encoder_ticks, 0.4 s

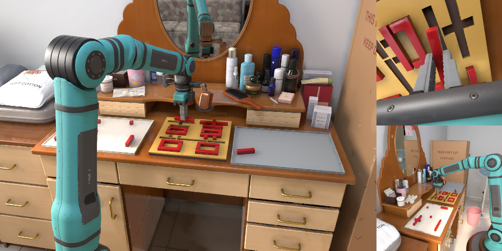R joints 20 8 104 0 68 81, 672 -227 68, 0 0 -100, 98 -19 0, 13. Camera -554 -416 696, 87 12 -48, 13 -99 -2
2280,2135,3236,2047,2818,2967,13

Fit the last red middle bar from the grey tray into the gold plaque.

2257,2138,3247,2047,2805,2899,0
